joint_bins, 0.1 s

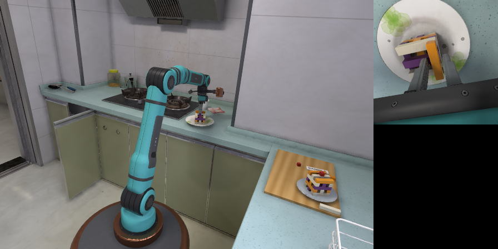R joints 2 15 90 0 75 63, 801 -31 466, 0 0 -100, 91 41 0, 27. Base. Camera -697 -561 1030, 85 36 -39, 41 -91 6

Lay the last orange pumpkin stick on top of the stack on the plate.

128 128 127 128 129 128 62 128 128 128
